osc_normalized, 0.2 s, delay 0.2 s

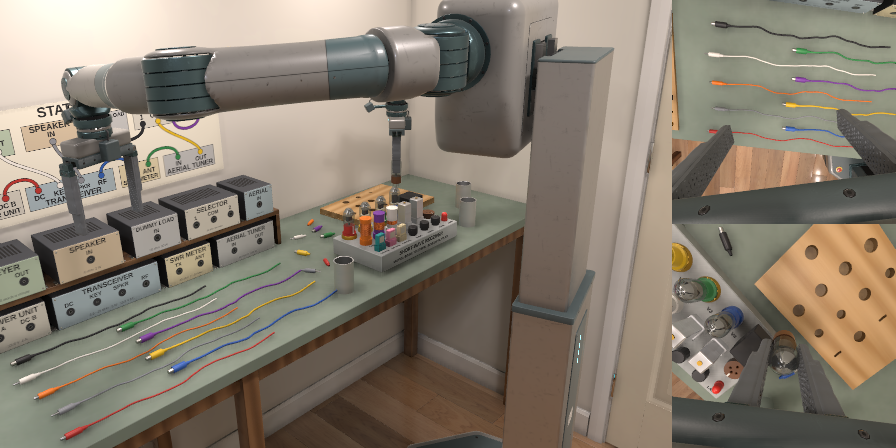R 473 -441 1009, 1 -1 -100, 45 -89 1, 32. L 652 501 1143, 0 0 -100, 0 -100 0, 128. Base. Camera -340 1255 1577, 49 -79 -37, -86 -51 -3

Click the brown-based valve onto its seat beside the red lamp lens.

[-0.202, 0.048, -0.114, 0.004, 0.002, -0.217, 0.65, 0.000, 0.000, 0.000, 0.000, 0.000, 0.000, -1.00, 0.000, 0.000, 0.000]
